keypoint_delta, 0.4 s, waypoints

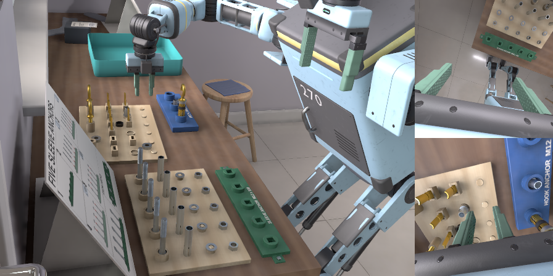R -149 594 1391, 1 100 0, 97 -1 25, 32. L 235 271 794, 0 100 0, -41 0 91, 110. Base. Camera 689, 4 47 88, 100 -9 0

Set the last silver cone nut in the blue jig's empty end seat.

R452508476498499501499500499 L500500500 B500500500
